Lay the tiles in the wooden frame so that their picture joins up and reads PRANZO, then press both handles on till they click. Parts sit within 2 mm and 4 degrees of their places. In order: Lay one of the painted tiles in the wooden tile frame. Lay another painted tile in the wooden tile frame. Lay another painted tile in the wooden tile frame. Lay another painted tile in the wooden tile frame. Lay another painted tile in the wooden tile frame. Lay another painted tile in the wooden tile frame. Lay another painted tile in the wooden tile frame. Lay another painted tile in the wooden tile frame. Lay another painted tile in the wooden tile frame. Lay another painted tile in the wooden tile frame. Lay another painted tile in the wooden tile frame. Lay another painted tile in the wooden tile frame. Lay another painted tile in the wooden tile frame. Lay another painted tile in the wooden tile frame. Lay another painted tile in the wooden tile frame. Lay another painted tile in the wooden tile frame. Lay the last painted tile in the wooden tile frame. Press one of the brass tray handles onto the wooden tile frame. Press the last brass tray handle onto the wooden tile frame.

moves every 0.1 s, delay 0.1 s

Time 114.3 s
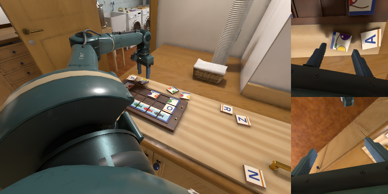C542 R593539202501600500449501586110e590517134 L497603416500600500431499572059e452540356 E560541

hold
hold
hold
hold
hold
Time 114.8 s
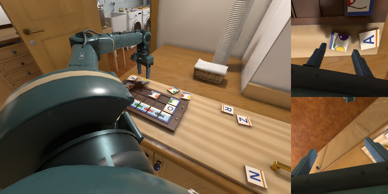C542 R593539202501600500449500586110e589517135 L496603416499600500431499572059e451540356 E560541

hold
L500515499500499500500
L500529499
L500526500
L501515500
L500506500
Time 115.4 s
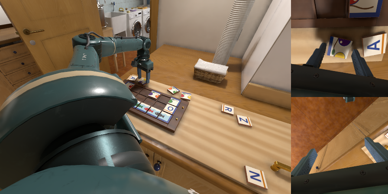C542 R593539202501600500449500586110e589517135 L496611416499600500430499571059e452541357 E560541

hold
hold
L500500500500499499483
hold
L500500500500500500500
